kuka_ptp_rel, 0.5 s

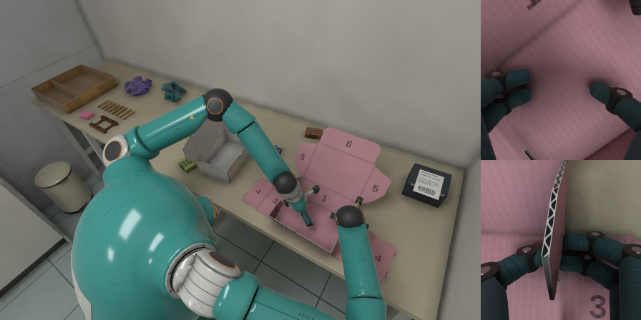R joints 52 70 -35 111 -120 66 -59, 552 -272 10, 48 17 -86, 32 -95 -1, 0, tips 0 -9 127, 12 9 132, -12 3 129. L joints 139 8 -122 88 -82 37 -11, 474 -147 15, 36 -13 -92, -45 -89 -5, 60, tips 0 39 137, 12 -38 139, -12 -39 139. Torso joints 438. Base. Camera 19 -471 855, 38 59 -71, 78 -61 -10

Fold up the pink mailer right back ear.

R: PTP_REL {A1 -0.17, A2 0.06, A3 0.05, A4 -0.07, A5 0.32, A6 -0.16, A7 -0.09}
L: PTP_REL {A1 0.01, A2 -0.03, A3 0.07, A4 -0.03, A5 0.08, A6 0.06, A7 -0.05}
L: GRIP(62.4)
